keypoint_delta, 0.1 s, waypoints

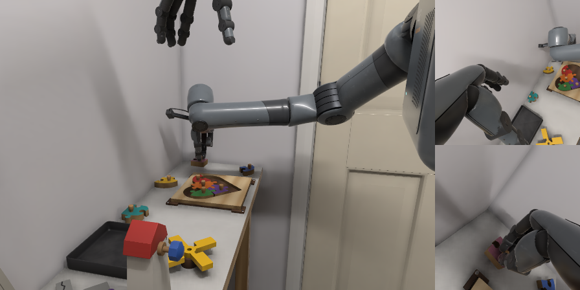R -56 317 1015, 0 100 0, 7 0 100, 2, tips 17 36 123, 24 54 124, 6 56 125, -13 40 61. L -28 -26 577, 0 100 0, 76 0 -65, 96, tips 17 13 122, 29 -106 123, 6 -107 125, -18 -107 121. Base. Camera 376, 0 27 96, 100 -1 0

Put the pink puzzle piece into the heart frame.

R499494500503500504501500496t501508498i500496498m500495498r500500497 L499500500501499500500500499 B500500500
